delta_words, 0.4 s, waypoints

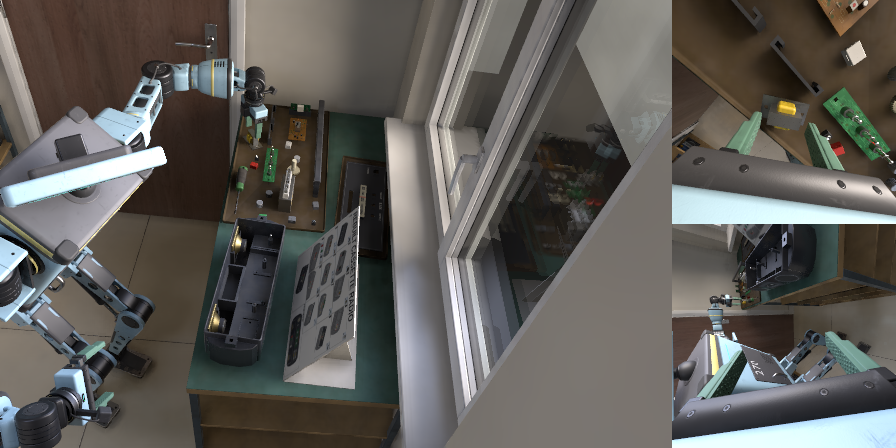R -350 1228 604, 25 53 81, 17 80 -57, 110. L -118 1396 1650, -1 100 0, 53 0 -85, 61. Base. Camera 1461, 10 75 66, 99 -13 0

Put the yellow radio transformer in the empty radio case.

R right 0 L down 26 cw 1 B500500500
